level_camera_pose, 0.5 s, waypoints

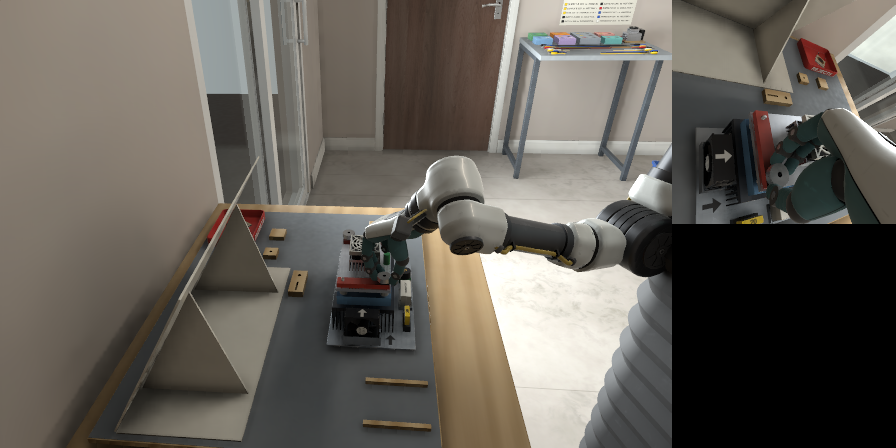R 72 514 675, 1 100 0, -76 1 65, 16, tips 14 31 124, 23 61 126, 6 61 125, -10 42 57, -22 41 51. Base. Camera 1466, -1 52 85, 100 2 0
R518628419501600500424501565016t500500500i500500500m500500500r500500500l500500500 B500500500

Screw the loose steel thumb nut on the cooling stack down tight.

R518628419501600500401501513023t500497500i500505500m500503500r501499501l500499501
